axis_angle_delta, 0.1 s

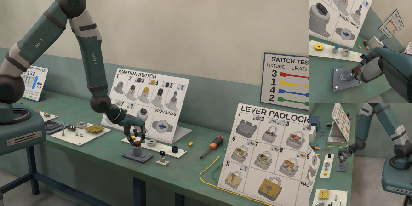R 485 -144 72, 15 0 -99, 90 -42 14, 10, tips 16 29 125, 15 64 126, 6 44 65. Camera -310 -1100 650, 65 69 -32, 73 -68 -1

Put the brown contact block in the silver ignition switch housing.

position: -0.1 0.1 -0.1; rotation: 0.69 -0.57 -0.45 0.5; gripper: 0.0; thumb: 0.1 0.8 -0.2; index: 0.1 -0.8 -0.2; middle: 0.0 0.0 0.0
